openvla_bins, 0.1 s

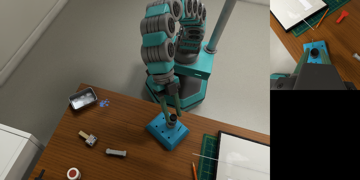R 131 88 748, 27 87 41, -89 39 -25, 34. Camera 774, 1 -54 -84

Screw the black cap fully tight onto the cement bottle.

128 128 127 128 121 116 0
